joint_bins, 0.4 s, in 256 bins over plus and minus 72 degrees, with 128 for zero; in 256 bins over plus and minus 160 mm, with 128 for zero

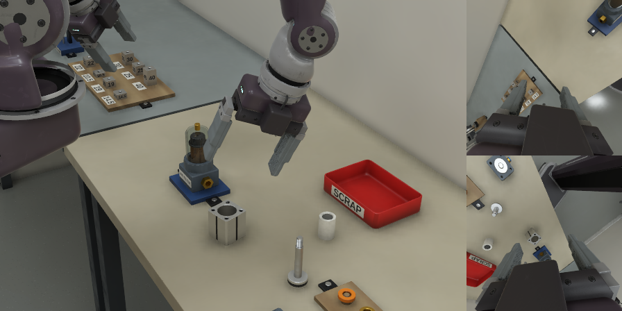R joints 30 50 0 118 23 35 79, 334 -289 1054, -18 35 -92, -73 58 36, 94. L joints -3 27 42 99 -8 -18 -69, 494 154 1052, 49 -7 -87, -86 -18 -48, 69. Torso joints 912. Base. Camera -362 -850 1587, 66 55 -51, 64 -77 0

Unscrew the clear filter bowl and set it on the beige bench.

89 132 125 119 109 118 197 255 123 131 122 123 135 160 104 163 128 128 128 128
